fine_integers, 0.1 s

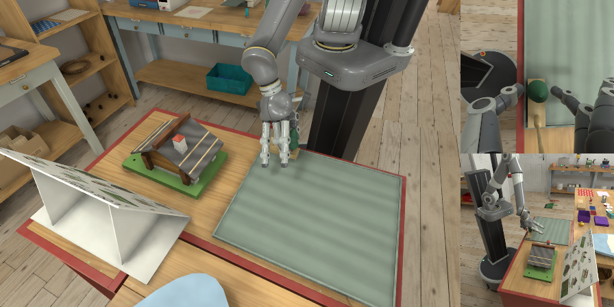R 372 172 59, -18 40 -90, 87 50 5, 53, tips 0 -39 176, 30 122 159, 0 37 178, -30 125 157. Camera 817 610 633, -32 -62 -71, -86 51 -5
37203,17165,5922,-13643,-23910,-3769,5266,0,-3894,17577,3034,12244,15905,0,3702,17811,-3034,12458,15695

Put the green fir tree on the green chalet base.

37197,17231,5915,-13655,-23917,-3773,5095,0,-3700,17578,3034,12503,15648,0,3507,17808,-3034,12429,15691
